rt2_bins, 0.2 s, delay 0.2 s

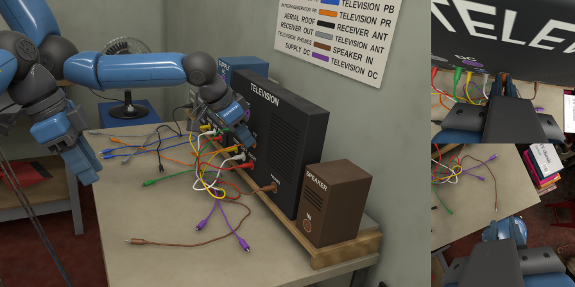R 256 -139 980, 41 -11 -91, -26 -96 0, 27. L 629 -25 943, 58 -1 -82, -3 -100 0, 11. Base. Camera 235 -730 1308, 36 83 -43, 92 -38 5

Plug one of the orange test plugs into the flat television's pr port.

0 128 128 128 128 128 128 183 128 128 128 128 128 128 196 128 128 128
